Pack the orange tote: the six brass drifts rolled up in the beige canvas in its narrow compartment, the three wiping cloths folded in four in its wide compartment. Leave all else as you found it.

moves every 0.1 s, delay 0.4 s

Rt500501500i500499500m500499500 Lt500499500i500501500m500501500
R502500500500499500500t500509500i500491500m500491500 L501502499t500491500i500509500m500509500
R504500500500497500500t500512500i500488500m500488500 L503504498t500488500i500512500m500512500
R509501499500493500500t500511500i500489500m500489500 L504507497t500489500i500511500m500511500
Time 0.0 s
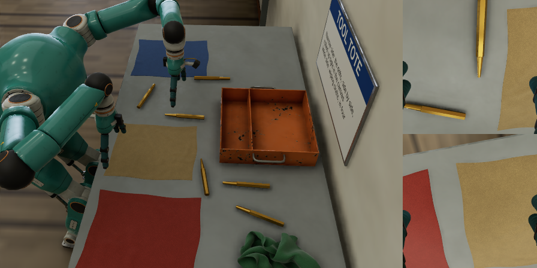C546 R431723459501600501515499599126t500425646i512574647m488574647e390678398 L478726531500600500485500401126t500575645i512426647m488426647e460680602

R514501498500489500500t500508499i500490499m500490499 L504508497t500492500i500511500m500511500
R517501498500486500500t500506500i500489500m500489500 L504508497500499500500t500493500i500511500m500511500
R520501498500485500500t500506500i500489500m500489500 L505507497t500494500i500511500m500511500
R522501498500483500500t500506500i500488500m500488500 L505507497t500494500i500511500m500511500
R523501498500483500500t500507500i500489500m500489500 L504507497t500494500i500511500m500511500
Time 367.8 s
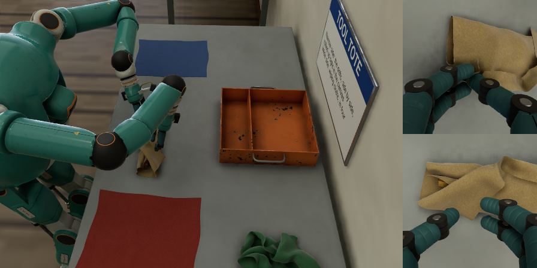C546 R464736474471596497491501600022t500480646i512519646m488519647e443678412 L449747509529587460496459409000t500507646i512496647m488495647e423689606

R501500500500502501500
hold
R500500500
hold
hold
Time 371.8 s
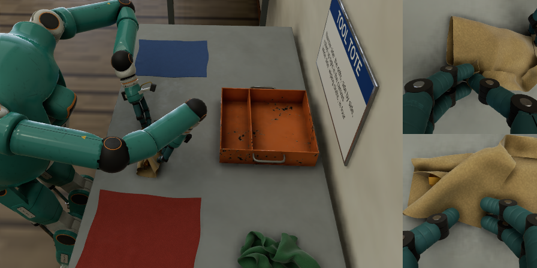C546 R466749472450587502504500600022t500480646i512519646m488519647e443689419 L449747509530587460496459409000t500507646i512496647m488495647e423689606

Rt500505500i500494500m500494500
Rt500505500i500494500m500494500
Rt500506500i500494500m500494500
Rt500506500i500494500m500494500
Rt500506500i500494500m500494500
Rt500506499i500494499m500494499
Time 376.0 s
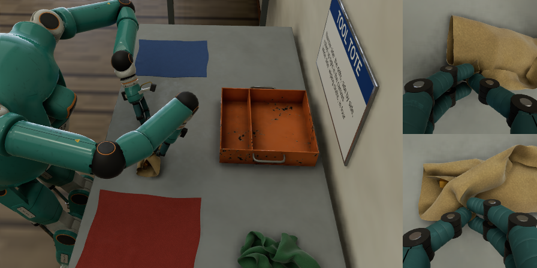C546 R465741470462592506505496600000t500493647i512505647m488505648e441683408 L450747509529587460496459409000t500507646i512496647m488495647e423689606

R488497494503501490500
R488498494503502490500
R488499494503502490500
R488499495503501490500e488494480
R488501495503501490500
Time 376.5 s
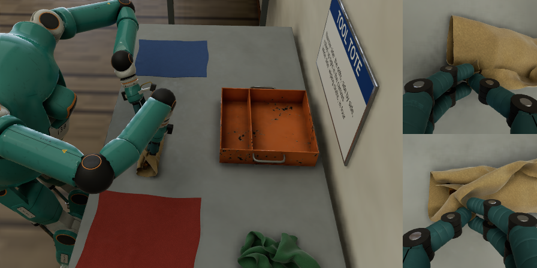C546 R460737467481598511504489599000t500493647i512505647m488505648e436679395 L449747509529587460496459409000t500507646i512496647m488495647e423689606

R488503494504502490500
R488506494504502490500
R488506495504502490500
R488508496504502490500
R488509496504503490500
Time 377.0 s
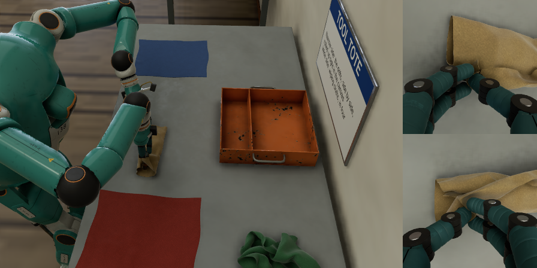C546 R454736465501599517504483598000t500493647i512505647m488505648e430677384 L450747509530587460496459409000t500507646i512496647m488495647e423689606

R489509496504503490500
R490509496504503490500
R491509497504502491500
R492510499503502491500
R493509504503500492500e486542497
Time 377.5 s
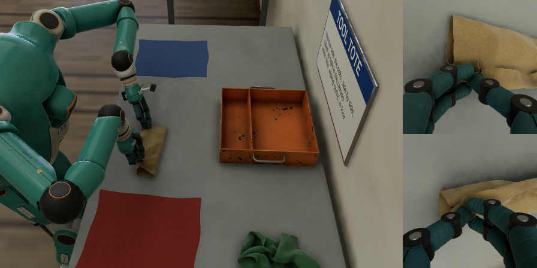C546 R448740462520595524505475597000t500493647i512505647m488505648e423680375 L449747509529587460496459409000t500507646i512496647m488495647e423689606

R495506503503501494500e475571499
R497503503502500495500e465592511
R500501505502499494500e455606532
R499503496501503497500e444604547
R498506489500505500500e457565536
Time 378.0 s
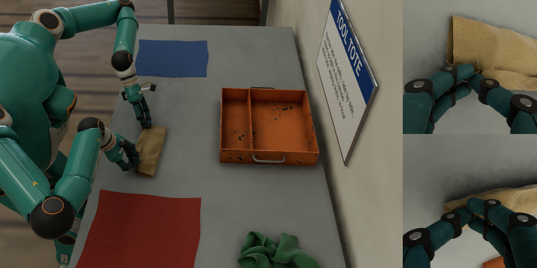C546 R444745462536589529503468595000t500493647i512505647m488505648e417690371 L450747509530587460496459409000t500507646i512496647m488495647e423689606

R499504493499503501500t500507497i500496498m500494497e482523516
hold
Rt500506497
hold
hold
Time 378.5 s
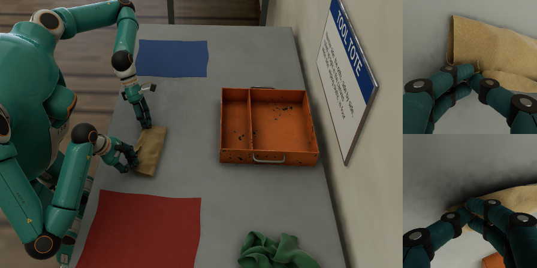C546 R443747461542585530504465593000t500493647i512505647m488505648e394737384 L449747509530587460496459409000t500507646i512496647m488495647e423689606

hold
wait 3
R499499500499499501500t500503498i500499499m500497498 Lt500496498i500503498m500502498
R498499500498499503500t500494499i500507500m500507499 L499500500t500505499i500494499m500493499
R498500501498498505500t500486499i500515500m500516499 L498500500t500514500i500484500m500485500
R498500501498498505500t500484500i500517500m500517500e512492498 L497501501t500517500i500482500m500483500
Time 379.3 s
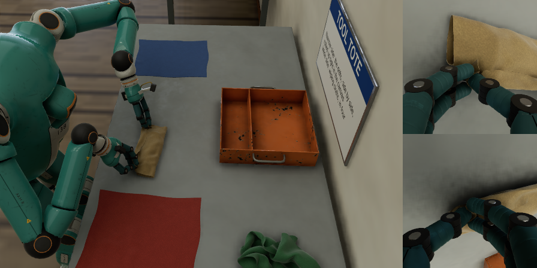C546 R443747461542586529505466594000t500493646i512505647m488504648e393737386 L449747509529587460496459409000t500507646i512496647m488495647e423689606

R499499500498499503500t500488500m500513500e513489495 Li500486500
R499500500498499503500e511489496 L498500500
R497499500498499504500e511490497 L497499500t500502500
R496497499498499505500e512488497 L495498501
R494497498497497508500e516484495 L492498502
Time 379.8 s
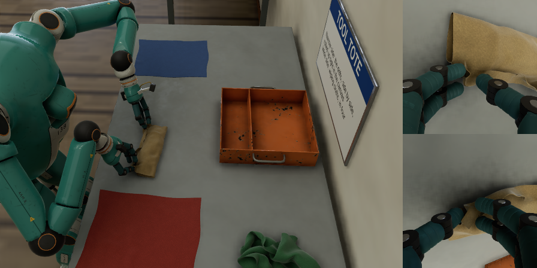C546 R442747461536589528504468595017t500482646i512517647m488516647e397736386 L449747509530587460496459409018t500518646i512484647m488483647e423689606

R493495498496495509500e520478494 L491496503
R494492498495492508500e521474493 L492493503
R496489498495490506500e521472494 L493490502
R499489498496490504500e518473494 L494490497501502499500e495524498
R500491498497491503500e515477495 L497491498e485560495
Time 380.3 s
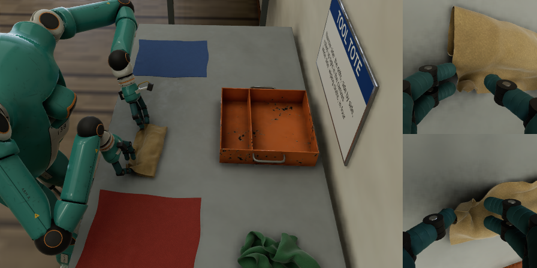C546 R440746460528593525504473596030t500476645i512523647m488523647e404729384 L446747509530587460496459409030t500524646i512477647m488477646e422689607

R500491498497491502500e513479496 L499491502500500500500e475581487
R500491499497492502500e511481498 L500490502500499499500e469593468
R500491499497492501500e509482499 L501492504500499499500e464598447
R500494499498494501500e508485498 L501495505500498499500e464587429
R500496499498496501500e506488498 L499499505501498501500e469565428
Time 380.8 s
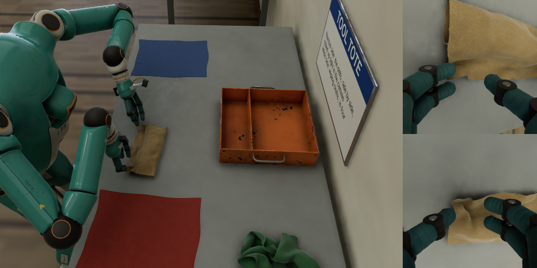C546 R438741459515597520491481598030t500476645i512523647m488523647e414715381 L443742509529587460494460409030t500524646i512477647m488477646e419699607

R500498499499498501500 L498500503e483532454
R500499500 L499500501501499500500
hold
L500500499500500500500
hold
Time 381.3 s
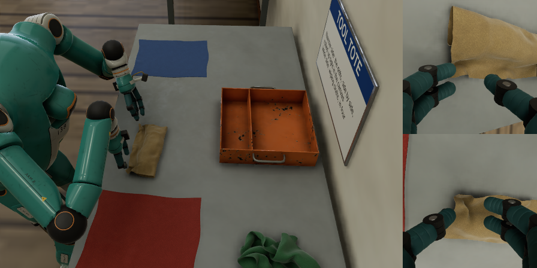C546 R438737458510598517479485597030t500476645i512523647m488523647e419706380 L442739511529587459496459409030t500524646i512477647m488477646e402743580

hold
hold
R501500500500498500500t500498500i500502500m500502500e502495498 L501499499500497501500t500502500i500498500m500498500
R503499500499495500500t500490500i500510500m500510500e503490497 L503498499500494502500t500510500i500490500m500490500e509495501
R505498500499492500500t500482500i500518500m500518500e504485497 L505497498501491503500t500518500i500482500m500482500e516488507
R506498500498489500500t500481500i500519500m500520500e504486498 L507496499501488505500t500519500i500481500m500481500e521483509
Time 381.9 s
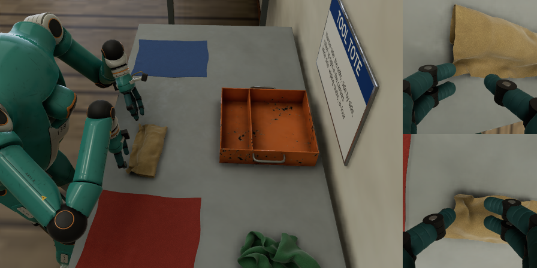C546 R438737458510598517479485597030t500476645i512523647m488523647e419706380 L442739512529587460496459409030t500524646i512477647m488477646e400745576

R507498500498488500500m500514500 L508498498501486506500e524481508
R508497499498487500500 L508497498501485506500e525479508
R508497500498486500500 L508496498501485506500e525478506
R508497500498485500500 L508496498501485507500e524478504
R508497500498486500500 L508496498501485507500e523478502
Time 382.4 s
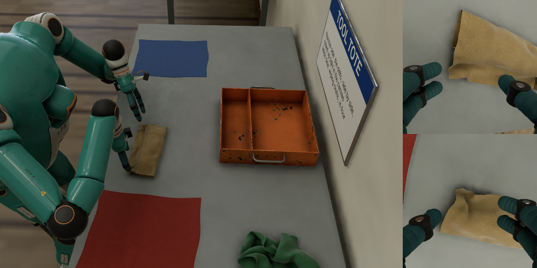C546 R440736458508598516466487593065t500458646i512541647m488541647e421701379 L445738511530589466513461409066t500542646i512460647m488459647e406741577

R508497500498486499500 L509496498501485506500e521478501
R508498500497486500500 L509497498502485506500e519479500
R508497500497486500500 L508497498502485506500e518479499
R508498500498486500500 L508497498501484507500e516481498
R507500500498486500500 L508499498501484507500e514484497
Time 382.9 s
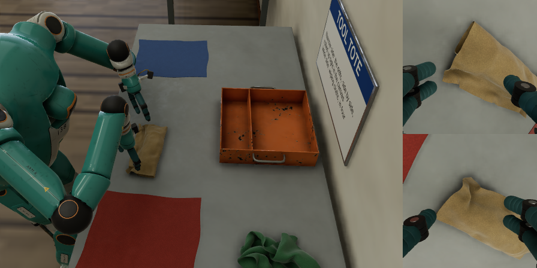C546 R444735458504599514443491582073t500454646i512544647m488545647e423698380 L449736510528593476543466416073t500546646i512456647m488456646e419730580

R506502500498486499500e505491502 L507501498501485506500e512486497
R506504500498486499500e505487501 L506503498501485506500e510489496
R506504500498486500500e504490502 L505504498501485506500e508491495
R506504500498486500500 L505504498501485506500e507491495
R505505500498486500500 L505505498501485506500e508490496
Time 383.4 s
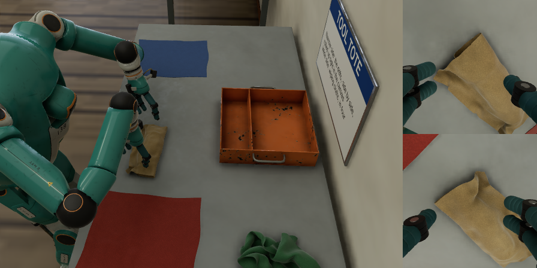C546 R448734458501599510423494564073t500454646i512544647m488545647e426696383 L453735509522597487569475432073t500546646i512456647m488456646e428720579

R505505500498486500500 L505505498501485506500e508488497
R506505500498486500500 L506504498501485506500e508487498
R506504501498486499500 L506504498501485506500e508486498
R505505501498487500500 L505505499501485506500e507487498
R504504500498488500500 L505504498501486506500e507486499
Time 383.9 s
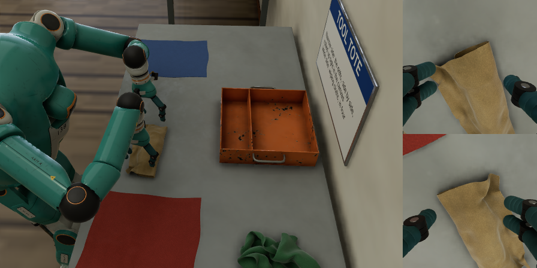C546 R451737458499600506409497542073t500454646i512544647m488545647e428692384 L456737509514599494587485454073t500546646i512456647m488456646e433714577

R504503500498490500500 L505503498501488505500e506486500
R503503500498492500500 L504503499501490504500e505487501
R502502500499494499500 L503502500501493503500e504489502
R501502500500496499500 L501502500500495502500
R501501500500498500500 Le501496501
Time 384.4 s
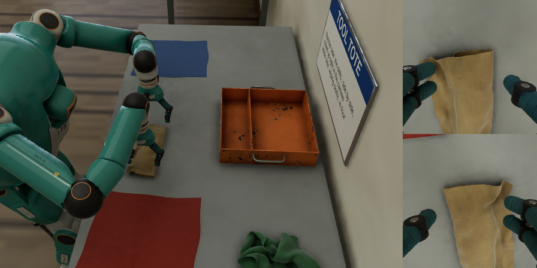C546 R454739458498600502402498519073t500454646i512544647m488545647e430692387 L459739508504600499598496479073t500546646i512456647m488456646e437707576

hold
L501500500500500500500
hold
hold
R499502500 L500502500e501497501
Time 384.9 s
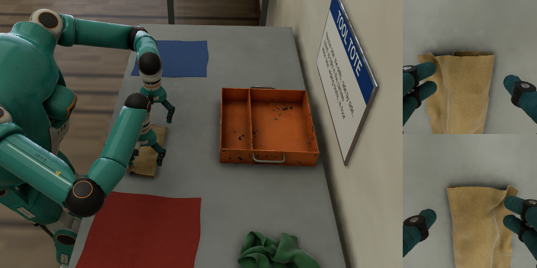C546 R455740458499600500401499511073t500454646i512544647m488545647e431692388 L460740508500600500599500489073t500546646i512456647m488456646e439702577

R499505500 L499505500e501495502
R499508500 L500508500e500496503
R499510501 L500510499e500497503
R498512501 L500512500e500498503
R498513500 L500513500e500498503
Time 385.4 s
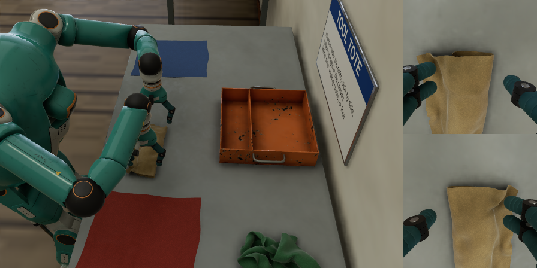C546 R454740458499600500401499511073t500454646i512544647m488545647e431692388 L460741508500600500599500489073t500546646i512456647m488456646e439702577

R499512500 L500512500e499498502
R499512500 L500512500e499498502
R499510500 L500510500
R499509500 L500509500
R500506500 L500507500
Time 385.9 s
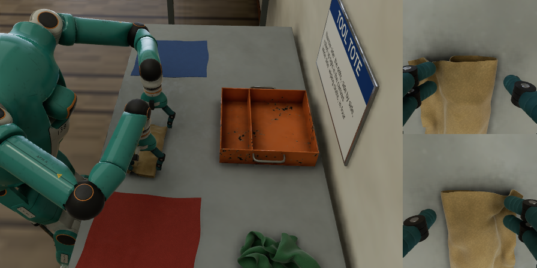C546 R454746458499600500401499511073t500454646i512544647m488545647e430695388 L460746507500600500599500489073t500546646i512456647m488456646e439700578

R500505500 L500505500
R500503501 L500503500
hold
Li500499500
hold
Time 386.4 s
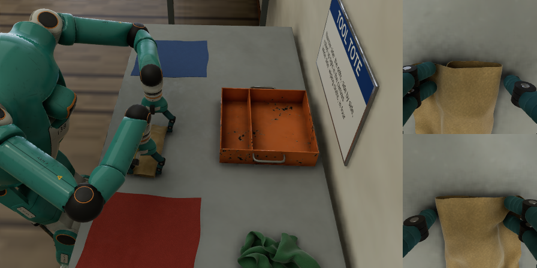C546 R453751458499600500401499511073t500454646i512544647m488545647e429697388 L460752507500600500599500489073t500546646i512456647m488456646e439700579

Rt500504500i500496500m500496500 Lt500496500i500504500m500504500
R500502500t500505500i500495500m500495500 Li500505500m500505500
L500502500t500496499i500505500m500505500
Rt500505500i500495500m500495500 Lt500495500i500505501m500505501
Rt500505500i500495500m500495500 Lt500495500i500505501m500505501
Rt500505500i500495500m500495500 Lt500495500i500505500m500505500
Rt500505500i500495500m500495500 Lt500495500i500505500m500505500
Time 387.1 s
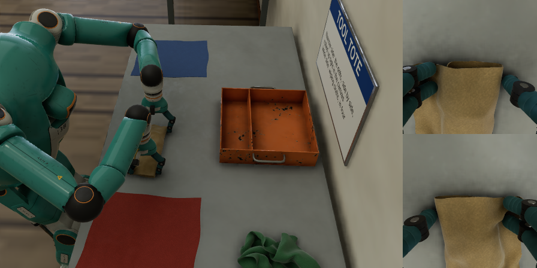C546 R453751459499600500401499511070t500456645i512543647m488543647e429698388 L460752507500600500599500489069t500543646i512457646m488457646e439701579

Rt500505500i500495500m500495500 Lt500495500i500505500m500505500
Rt500505500i500495500m500495500 Lt500495500i500505500m500505500
Rt500505500i500495500m500495500 Lt500495500i500505500m500505500
Rt500505500i500495500m500495500 Lt500495500i500505500m500505500
Rt500505500i500495500m500495500 Lt500495500m500505500
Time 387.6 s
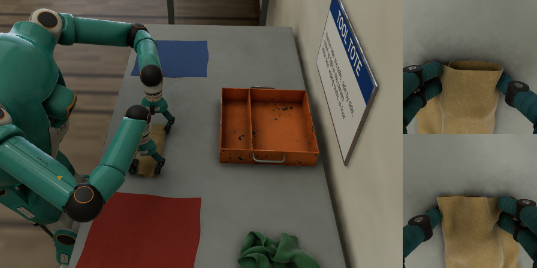C546 R454751459499600500401499511059t500460645i512537647m488537647e429698388 L459752507500600500599500489057t500537645i512462646m488463646e439701579

Rt500505500i500495500m500495500 Lt500495500i500504501m500505500
Rt500505500i500495500m500495500 Lt500495500i500504501m500505500
Rt500505500i500495500m500495500 Lt500495500i500504500m500505500
Rt500505500i500495500m500495500 Lt500495500i500505500m500505500
Rt500505500i500495500m500495500 Lt500495500m500505500
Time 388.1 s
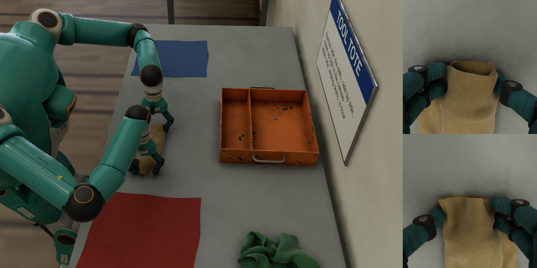C546 R454751459499600500401499511048t500465646i512530647m488531647e429698388 L459752507500600500599500489045t500530646i512468646m488468646e439701579

Rt500505500i500495500m500495500 Lt500495500i500504500m500505500
Rt500505500i500495500m500495500 Lt500495500i500504500m500505500
Rt500506500i500495500m500495500 Lt500495500i500504501m500505500
Ri500495500m500495500 Lt500495500i500504501m500505500
Rt500506500i500495500m500495500 Lt500495500i500504500m500505500
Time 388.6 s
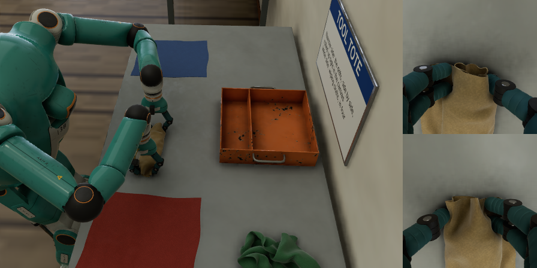C546 R454751459499600500401499511037t500470646i512523646m488524647e429698388 L459752507500600500599500489033t500522646i512473646m488472646e439701579

Rt500506500i500495500m500495500 Lt500495500i500505500m500505500
Rt500506500i500495500m500494500 Lt500495500i500505500m500505500
Rt500506500i500495500m500494500 Lt500495500i500504500m500505500
Rt500506500i500495500m500494500 Lt500495500i500504500m500505500
Rt500506499i500495500m500494499 Lt500494500i500504500m500505500
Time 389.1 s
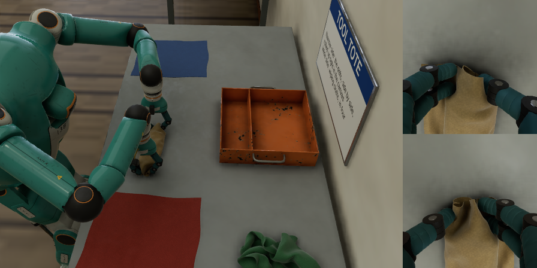C546 R454751459499600500401499511025t500476646i512516646m488519647e429698388 L459752507500600500599500489021t500515646i512479646m488476647e439701579

Rt500506499i500495500m500493499 Lt500494500i500504501m500505500
Rt500506500i500495500 Lt500494500i500504501m500506500
Ri500495500m500494500 Lt500494500i500505500
Rt500505500i500495500m500500499 Li500506500m500506500
Rt500506499i500495499m500500499 Lt500497499i500506499m500507499
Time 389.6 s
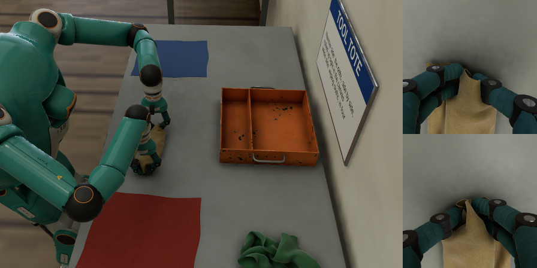C546 R453751459499600501401499511011t500484646i512509647m488514647e429698388 L459752507500600500599500489009t500509646i512485646m488481647e439701579

Rt500507499i500495499 Li500507499m500503499
Rt500508497i500494497m500493498 Lt500493497i500506498m500507498
Rt500519490i500485492m500483493 Lt500481490i500514494m500515494
Rt500529482i500476486m500475488 Lt500471481i500522488m500524489
Rt500531480i500474485m500474487 Lt500469477i500525486m500526487
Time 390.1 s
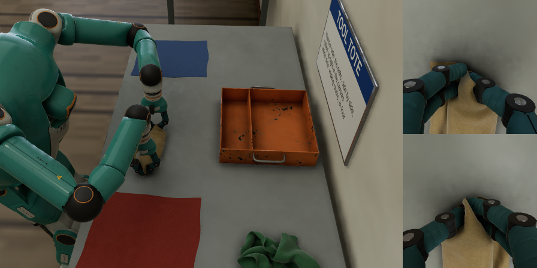C546 R454751459499600501401499511004t500488646i512504647m488513647e429697388 L459751507500600500599500489000t500504647i512489648m488484648e439701579

Rm500476488 Lt500470478m500524488
hold
hold
hold
Rt500530481
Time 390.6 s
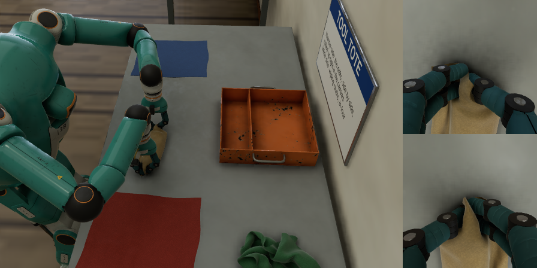C546 R454751459499600500401499511000t500490646i512504647m488509646e429698388 L460752507500600500599500489000t500502646i512490647m488487646e439701579

hold
hold
hold
hold
hold
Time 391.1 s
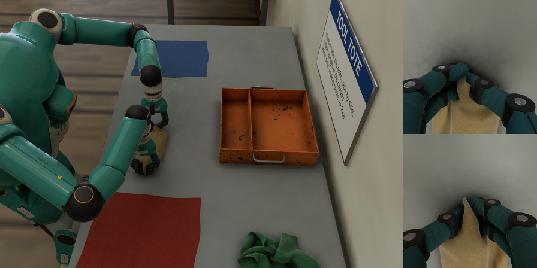C546 R454751459499600500401499511000t500490646i512504647m488509646e429698388 L459752507500600500599500489000t500501645i512490646m488488646e439701579

hold
hold
hold
hold
hold
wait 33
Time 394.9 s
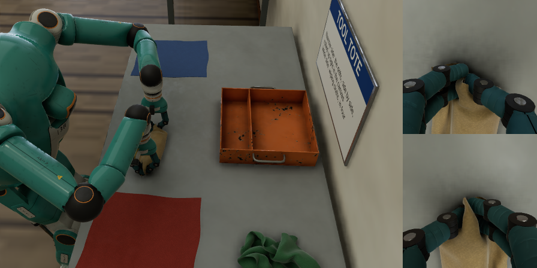C546 R454751459499600500401499511000t500490646i512504647m488509646e429698388 L459752507500600500599500489000t500501645i512490646m488488646e439701579

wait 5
R500502499 Lt500472480
R500501500 L501501500
R500500500 L501500500
R500499500 L500499500
R500498500 L500498500
R500497500 L501496499
R501496500 L501496499i500525487
R501496500 L500496499
R500497501 L499497499
R500497501 L500497500
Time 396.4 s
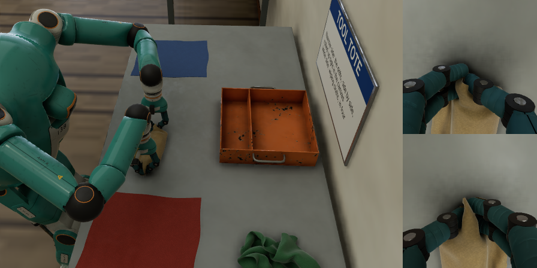C546 R453750459499600500401499511000t500490646i512504647m488509646e429697388 L460751507500600500599500489000t500501645i512490646m488488646e439701579

R500496501 L500497499
R500496500 L500496499
R500496500 L499496500
R500496500 L499496500
R500496500 L500496500
